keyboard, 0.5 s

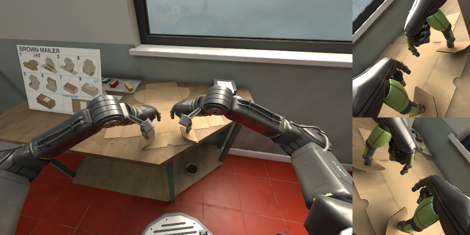R 16 378 358, -7 99 10, -66 -13 74, 53, tips 15 1 125, 15 94 125, 7 44 74, -10 40 66, -22 39 59. L -95 380 338, 7 99 12, -44 14 -89, 53, tips 15 -1 124, 15 -94 125, 6 -43 74, -10 -40 66, -22 -40 60. Base. Head -5 44. Camera 423, 0 69 72, 100 0 0

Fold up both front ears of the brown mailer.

R> a3 f11 w1 i2 e3 j2 x1 thumb 1 -1 0 L> d3 f10 w2 i2 q3 l1
